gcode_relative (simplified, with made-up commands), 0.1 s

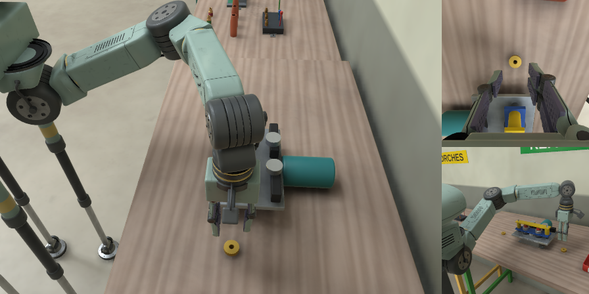R 695 -277 104, 0 1 -100, -100 0 0, 43. Base. Camera 708 -645 670, -6 70 -71, 100 7 -1

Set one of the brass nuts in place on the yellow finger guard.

G91 G1 X-0.3 Y0.0 Z-13.5
